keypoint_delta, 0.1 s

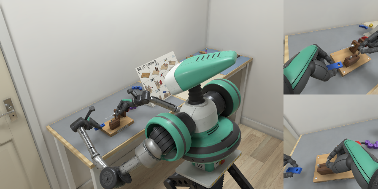R -207 857 1286, -68 67 -31, -40 2 91, 0, tips 15 37 124, 16 55 126, 6 44 64, -10 42 58, -22 41 53. L -308 872 1184, 55 75 36, 56 0 -83, 6, tips 16 -30 124, 16 -59 126, 7 -44 66, -10 -42 59, -21 -40 54. Base. Camera 1773, -3 50 87, 100 6 0

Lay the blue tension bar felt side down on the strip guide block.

R500509504498496494498497494t501507498i501493497m500500500r500500500l500500500 L500500500496500506504500495t500495499i501506498m500499500r500500500l500500500 B500500500
